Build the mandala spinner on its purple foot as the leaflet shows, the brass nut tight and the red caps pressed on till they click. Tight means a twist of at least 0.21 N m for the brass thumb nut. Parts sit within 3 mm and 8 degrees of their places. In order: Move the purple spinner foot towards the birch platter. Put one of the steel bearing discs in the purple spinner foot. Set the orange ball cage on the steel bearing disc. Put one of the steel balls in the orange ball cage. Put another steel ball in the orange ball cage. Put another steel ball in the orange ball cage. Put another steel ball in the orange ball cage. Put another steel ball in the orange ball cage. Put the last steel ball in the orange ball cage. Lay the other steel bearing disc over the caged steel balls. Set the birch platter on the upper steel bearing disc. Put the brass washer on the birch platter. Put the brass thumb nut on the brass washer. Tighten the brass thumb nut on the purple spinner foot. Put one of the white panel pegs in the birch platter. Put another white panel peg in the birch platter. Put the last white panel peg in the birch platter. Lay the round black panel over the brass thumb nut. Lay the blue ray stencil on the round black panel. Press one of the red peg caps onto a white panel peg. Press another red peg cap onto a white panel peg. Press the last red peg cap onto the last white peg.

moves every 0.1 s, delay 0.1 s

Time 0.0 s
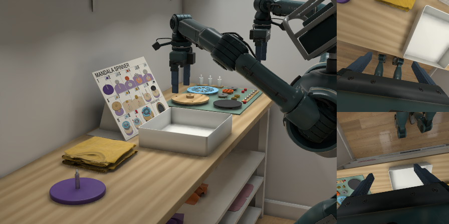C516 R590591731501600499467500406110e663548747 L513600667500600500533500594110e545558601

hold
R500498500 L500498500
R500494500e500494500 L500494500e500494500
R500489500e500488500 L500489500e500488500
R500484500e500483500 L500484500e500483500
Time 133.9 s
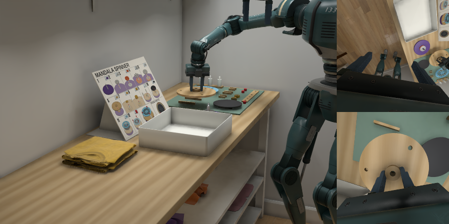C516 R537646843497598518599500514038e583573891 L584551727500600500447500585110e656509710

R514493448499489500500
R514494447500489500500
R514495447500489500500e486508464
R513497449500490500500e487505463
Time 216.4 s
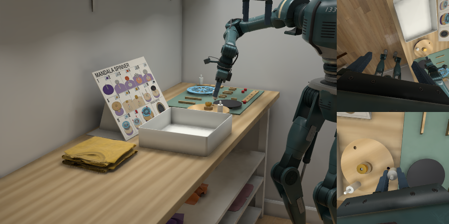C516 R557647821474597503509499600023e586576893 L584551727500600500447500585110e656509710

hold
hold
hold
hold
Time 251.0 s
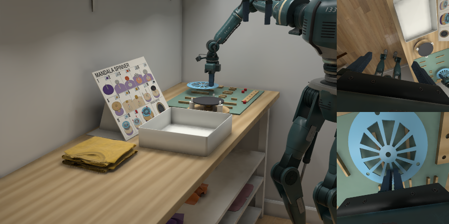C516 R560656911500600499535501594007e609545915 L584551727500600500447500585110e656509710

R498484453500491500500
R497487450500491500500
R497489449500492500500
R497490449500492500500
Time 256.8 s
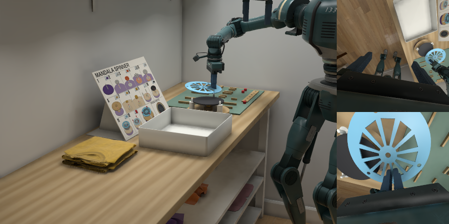C516 R556639827500600500483500599007e587575895 L584551727500600500447500585110e656509710

R504501477498499498500
R505501470497500498500
R506502468497500497500
R507502467497500497500
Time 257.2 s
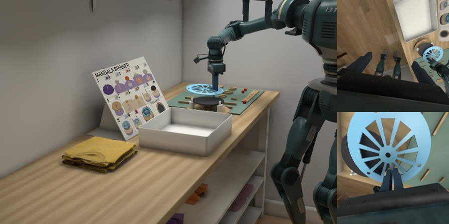C516 R557640819503600497483503598007e584579890 L584551727500600500447500585110e656509710

R506501468497500497500e491509478
R505501472497500498500
R504501477497500498500
R503501486
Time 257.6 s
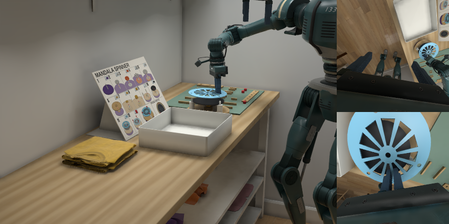C516 R560640805507599493483508598007e581583881 L584551727500600500447500585110e656509710

hold
hold
hold
R500500500
R500502500
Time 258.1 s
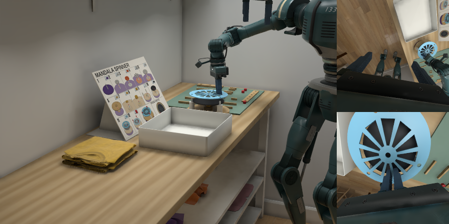C516 R560640803508599492483510598007e580585879 L584551727500600500447500585110e656509710

R500505500
R500507500
R500508500
R500508500
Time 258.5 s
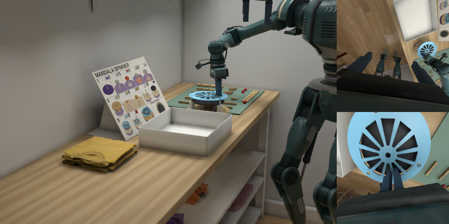C516 R560643803508599492483510598007e580585879 L584551727500600500447500585110e656509710

hold
hold
hold
R500504500
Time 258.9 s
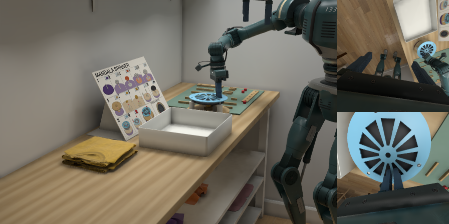C516 R560644803508599492483509598007e580586878 L584551727500600500447500585110e656509710

R500506500
R500506500
hold
hold
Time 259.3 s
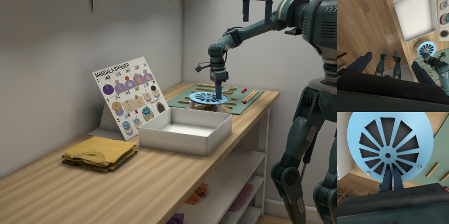C516 R560646803508599492483509598007e581586878 L584551727500600500447500585110e656509710

hold
R500494499
R500486500
R499483505
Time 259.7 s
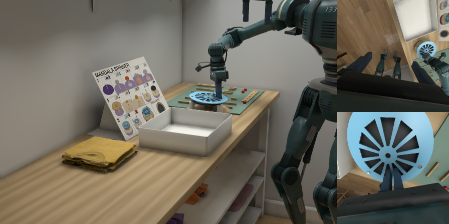C516 R560645803508599492483509598007e581586878 L584551727500600500447500585110e656509710

R498485511
R496491523
R494497534
R494500540
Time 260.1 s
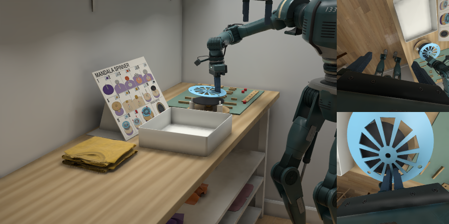C516 R559639808508599492483510598007e581583883 L584551727500600500447500585110e656509710

R493500541
R494499533
R497500523
R498500512
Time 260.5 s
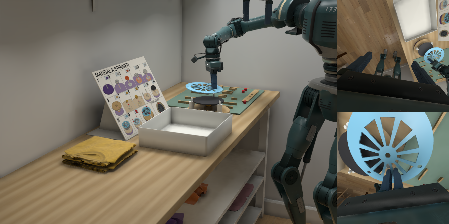C516 R557639825508599491483510598007e587576895 L584551727500600500447500585110e656509710

hold
hold
hold
R502500488500499499500
R504501477499499498500
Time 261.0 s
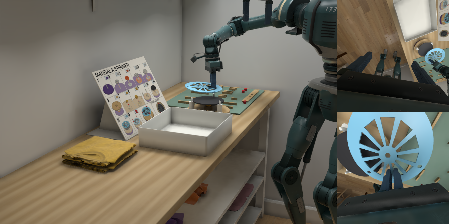C516 R556639827508599492483510598007e588574897 L584551727500600500447500585110e656509710

R506502471499500498500
R506502469498500498500
R506502468498500498500
R505502468498500498500
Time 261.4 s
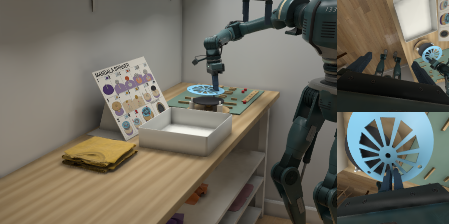C516 R558640816511599490482512598007e584580889 L584551727500600500447500585110e656509710

R505501472
R504501476499499499500
R502501486499500499500
hold
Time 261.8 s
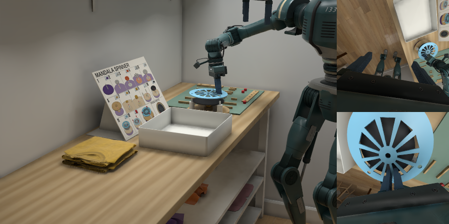C516 R561640804514598488482514597007e581585880 L584551727500600500447500585110e656509710

R500499500
hold
hold
R500501500
